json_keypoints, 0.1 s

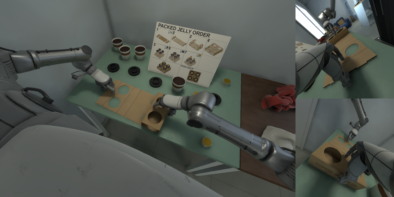R 430 118 56, 0 24 -97, -2 97 24, 49, tips 11 7 134, 16 96 136, 7 47 80, -11 44 71. L 419 472 9, 1 -20 -98, -3 98 -20, 30, tips 15 -19 122, 16 -83 124, 7 -47 81, -11 -43 71. Base. Head 28 57. Camera 114 34 667, 48 26 -84, 47 -88 0
{"right": {"points": [430.1, 89.7, 172.4, 430.8, 84.8, 47.7, 429.3, 151.4, 63.9], "thumb": [11.4, 6.7, 134.2], "index": [16.1, 95.8, 135.7], "middle": [6.6, 47.0, 80.1], "ring": [-10.6, 43.7, 71.4]}, "left": {"points": [418.0, 496.0, 126.4, 418.3, 496.0, 3.8, 419.7, 447.3, 13.9], "thumb": [14.5, -18.9, 121.8], "index": [16.3, -82.7, 123.7], "middle": [6.7, -47.1, 80.6], "ring": [-10.7, -43.3, 71.2]}, "base": [0.0, 0.0, 0.000], "head": [0.494, 0.995]}

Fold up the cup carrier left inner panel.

{"right": {"points": [430.2, 93.2, 166.0, 430.7, 85.2, 41.6, 429.2, 151.3, 55.8], "thumb": [10.9, 7.1, 134.4], "index": [17.0, 92.9, 135.7], "middle": [6.7, 47.0, 80.2], "ring": [-10.6, 43.7, 71.5]}, "left": {"points": [418.3, 499.6, 129.3, 418.8, 490.1, 7.0, 420.2, 441.9, 21.1], "thumb": [14.6, -19.0, 122.6], "index": [16.0, -83.1, 124.0], "middle": [6.5, -47.1, 80.0], "ring": [-10.7, -43.3, 70.6]}, "base": [0.1, 0.1, 0.000]}
